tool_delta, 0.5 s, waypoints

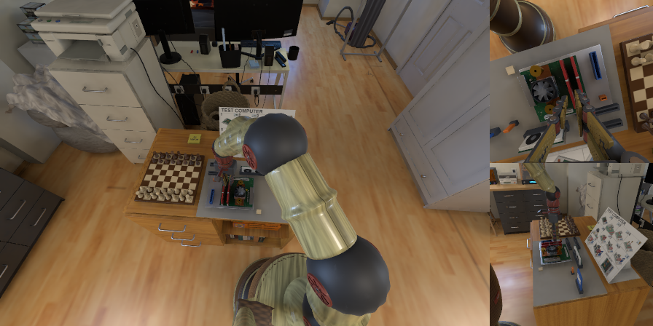R -81 848 446, 0 100 0, -95 0 30, 16. Camera 964, 0 83 55, 100 0 0

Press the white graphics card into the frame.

R393437494500500611514
